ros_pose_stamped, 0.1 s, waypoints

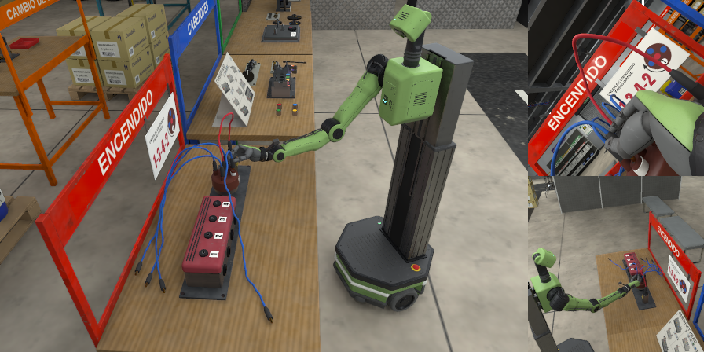R 800 -50 200, 76 65 5, 62 -75 22, 8, tips 18 33 124, 20 57 127, 3 55 125, -13 51 121. Base. Camera 1090 1348 1149, -23 -77 -59, -95 31 -3
pose: {position: {x: 0.8004, y: -0.0503, z: 0.1996}, orientation: {x: -0.616, y: -0.308, z: -0.704, w: 0.172}}
gripper: {position: 0.0084}
thumb: {thumb_x: 0.0179, thumb_y: 0.0329, thumb_z: 0.1245}
index: {index_x: 0.0205, index_y: 0.0573, index_z: 0.1271}
middle: {middle_x: 0.0031, middle_y: 0.0553, middle_z: 0.1253}
ring: {ring_x: -0.0128, ring_y: 0.0510, ring_z: 0.1207}
base: {forward: 0.0000, left: 0.0000, turn_left: 0.000}

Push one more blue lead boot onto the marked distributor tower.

pose: {position: {x: 0.7966, y: -0.0491, z: 0.1956}, orientation: {x: -0.613, y: -0.308, z: -0.707, w: 0.172}}
gripper: {position: 0.0000}
thumb: {thumb_x: 0.0191, thumb_y: 0.0659, thumb_z: 0.1095}
index: {index_x: 0.0193, index_y: 0.0330, index_z: 0.1162}
middle: {middle_x: 0.0043, middle_y: 0.0458, middle_z: 0.1206}
ring: {ring_x: -0.0117, ring_y: 0.0491, ring_z: 0.1197}
